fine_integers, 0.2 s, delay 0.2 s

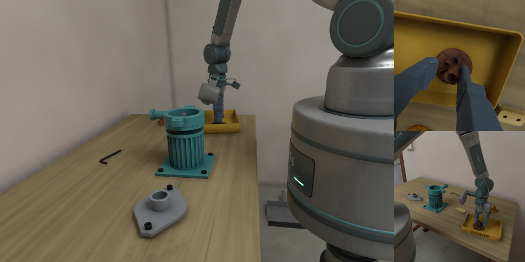R 314 -433 835, 0 0 -100, 19 98 0, 37. Camera 387 555 1121, 1 -95 -32, -100 0 -5
31403,-43251,83451,3043,31262,-15,3699

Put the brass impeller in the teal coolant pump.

31493,-42863,85227,3045,31258,-23,3699
